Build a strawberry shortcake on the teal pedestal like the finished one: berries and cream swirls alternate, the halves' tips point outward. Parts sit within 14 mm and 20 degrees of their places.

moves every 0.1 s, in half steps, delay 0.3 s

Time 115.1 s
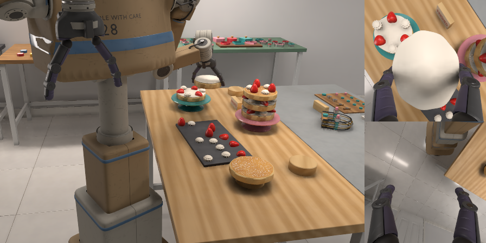C524 R453557417500600500577500564126t500426646i500574647e400482418 L529621648512592537596499471126t500574646i500431648e481588587

L465514582500484502500
L467516582500486500500
L470520576502488500500
L474524565502490502500
L481528544
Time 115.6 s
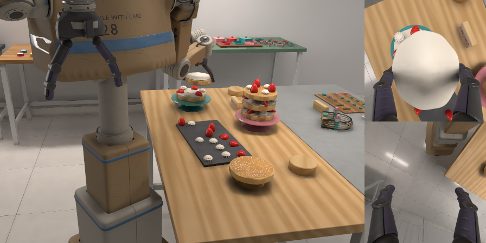C524 R453557418500600500577500564126t500426646i500574647e400482418 L520625668506592538599499485126t500574646i500431648e496589592

L490530527502496500500
L496528512
L501522504
L502512500
hold
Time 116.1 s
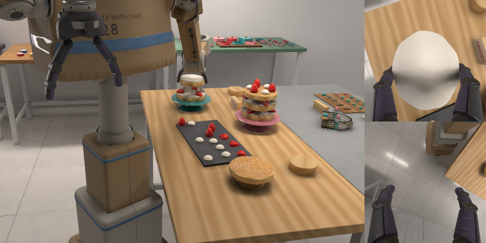C524 R453557418500600500577500564126t500426646i500574647e400482418 L513633683503592538600499493126t500574646i500431648e515585598

hold
hold
L498498500
L498502500
L498506502
L498508502
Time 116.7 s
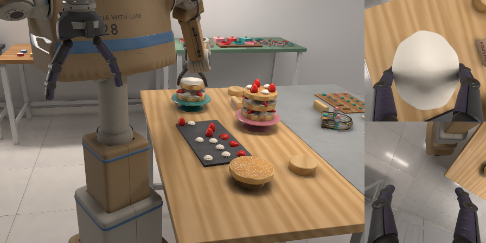C524 R453557418500600500577500564126t500426646i500574647e400482418 L513636683503592539600500493126t500574646i500431648e517585597

L498506500
L498504500
L496506501
L496508501
L498506500
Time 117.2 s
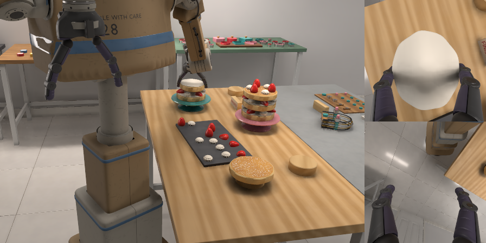C524 R453557418500600500577500564126t500426646i500574647e400482418 L514639683503592539600500493126t500574646i500431648e519585597

L498494500
hold
hold
hold
hold
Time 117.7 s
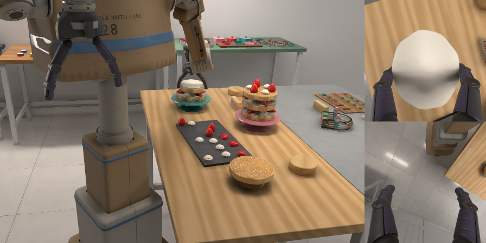C524 R453557418500600500577500564126t500426646i500574647e400482418 L514639683503592539600499493126t500574646i500431648e519585597

hold
L496498499t500498501i500504501
Lt500501500i500500501
Lt500502500i500498500
Lt500504499i500496499
Lt500510494i500489494
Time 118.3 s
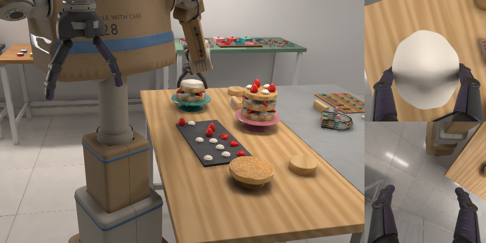C524 R453557418500600500577500564126t500426646i500574647e400482418 L514639683503592539600500493126t500575646i500431648e519585597

Lt500521483i500474483
hold
Lt500510492i500485490
Lt500501499
Lt500498502
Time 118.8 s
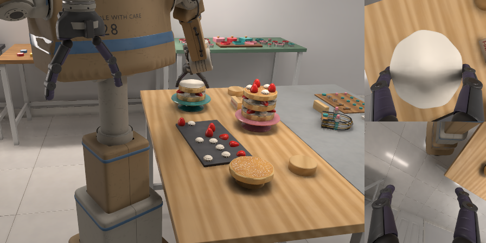C524 R453557418500600500577500564126t500426646i500574647e400482418 L514639683503592539600500493126t500591635i500414639e519585597

L498494500
L498486500
L498472502
L496458501
L496450501
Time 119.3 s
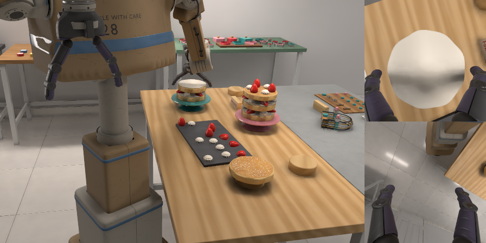C524 R453557418500600500577500564126t500426646i500574647e400482418 L514639683503592539600500493126t500596631i500404633e518585597

L498444502
L498456500
L498478500
hold
hold
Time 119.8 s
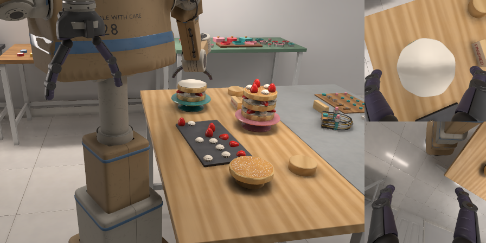C524 R453557418500600500577500564126t500426646i500574647e400481418 L514627683503592540600500493126t500596632i500404633e509585600

hold
L508498477500508502500t500488509i500512508
L520498450499516504500
L531498426497526506500t500488509i500511507
L540498407497536508500t500488507i500513508
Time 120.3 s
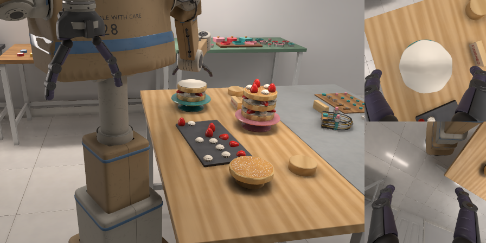C524 R453557418500600500577500564126t500426646i500574647e400482418 L515625681503592539600501491126t500594633i500406634e507586599

L547502392496546512500t500489506i500512507
L549502390494554513500t500490504i500511505
L549504388494560513500t500493502i500512503
L547504392496564514500t500495500i500510501
L545502404496564514500t500497500i500513500
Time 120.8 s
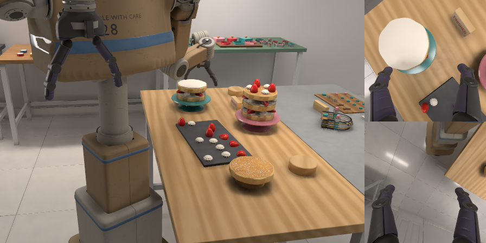C524 R453557417500600500577500564126t500426646i500574647e400482418 L527626656507593535590510457126t500574646i500425646e488589589

L545502406496566514500t500495500i500512500
L542504411498564514500t500490500i500511500
L539504415500564514500t500490500i500512500
L539504415500568514500t500491500i500512500
L539504417498566512500t500493500i500512500
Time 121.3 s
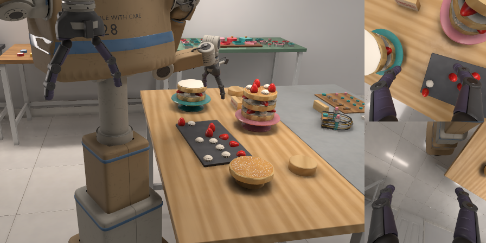C524 R453557417500600500577500564126t500426646i500574647e400481418 L539628629512595527548519414106t500565646i500443647e478587586

L538504421500564512500t500493500i500512500
L540506421502566512500t500492500i500512500
L538506423500566512500t500492500i500511500
L538506423500566512500t500491500i500505500
L539506419502566512500t500491500i500504500
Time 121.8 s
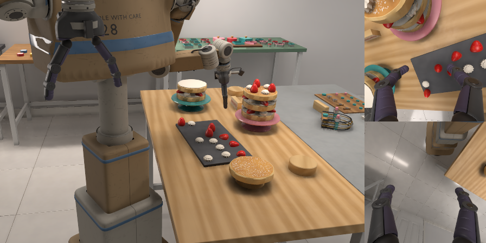C524 R453557417500600500577500564126t500426646i500574647e400481418 L550630606513597521487523403075t500552646i500460647e478587590

L538506421504564513500t500491500
L539508419504566513500t500490500
L539508417502566510500t500498499i500506499
L539508417502566510500t500496500i500501500
L539510415504566511500t500497499i500504499
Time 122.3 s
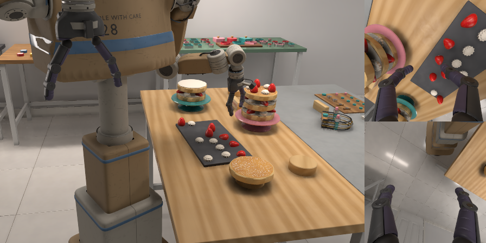C524 R453557417500600500577500564126t500426646i500574647e400481418 L561632584512598516431520430055t500538646i500467647e490589591

L542510411504566511500t500497500i500498500
L542512409504564511500
L545514404504566511500
L546514400504564511500
L549516390505562509500
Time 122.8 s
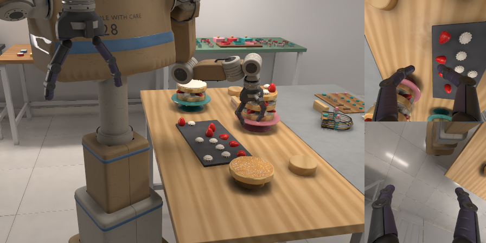C524 R453557417500600500577500564126t500426646i500574647e400481418 L573636560510598514402513485048t500534646i500469646e507592582

L551516390505558507500
L546516398505550507500
L540516409503540507500
L534512424501528504500
L525508445500518502500
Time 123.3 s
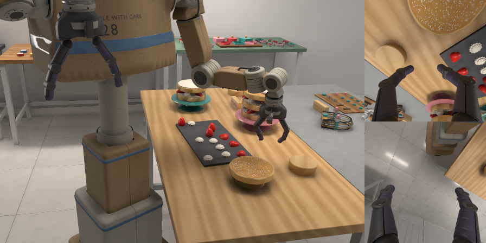C524 R453557417500600500577500564126t500426646i500574647e400481418 L586641531509598516408502540049t500534646i500468646e527588564

L513504470
L501498492
L498496500498500498500
hold
hold
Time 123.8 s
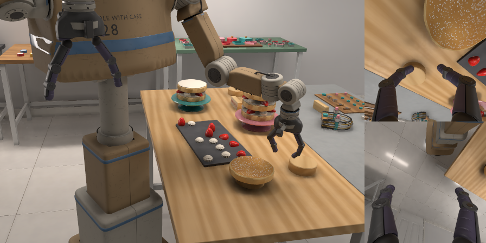C524 R453557417500600500577500564126t500426646i500574647e400481418 L593644519509598516416499554049t500534646i500468646e535583554

B500499501
B496494509
B488484522
B481474536
L488492502 B476466547
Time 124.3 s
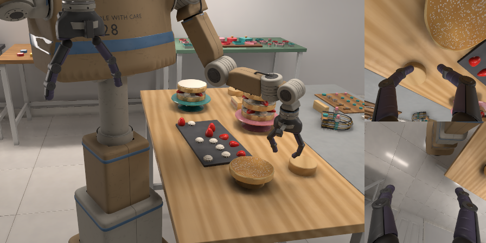C524 R454557417499600500577500564126t500426646i500574647e400481417 L592644520509598515415500553049t500534646i500468646e533583555

B475463551
B475464549
B478468543
B484477532
B492488517
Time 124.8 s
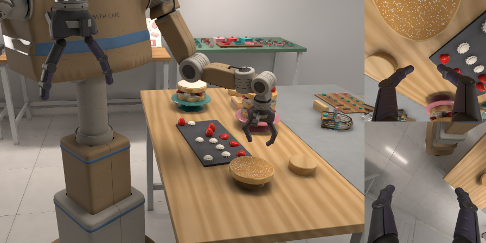C524 R449557418500600500565500576126t500426646i500574647e397481409 L569644542507598517407500538049t500534646i500468646e506583567

hold
hold
hold
hold
hold
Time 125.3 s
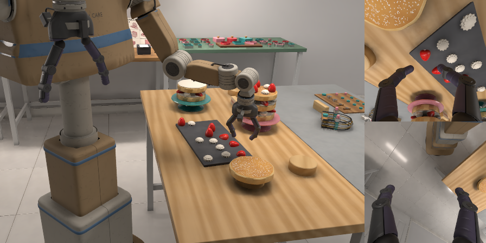C524 R449557418500600500560500580126t500426646i500574647e398481406 L561644549506598517405500532049t500534646i500468646e497583570

hold
hold
hold
hold
L501512508490500502500
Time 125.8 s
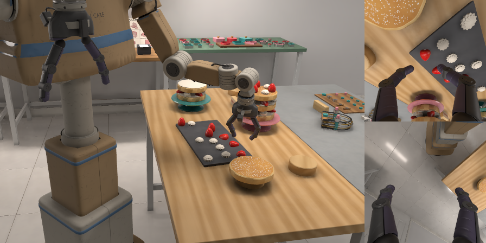C524 R449557418500600500560500580126t500426646i500574647e397481406 L561644549506598517405500532049t500534646i500468646e496583570

L500528512481500507500
L500536512478502509500
L501532508479502507500
L499518504
L498504502496500499500
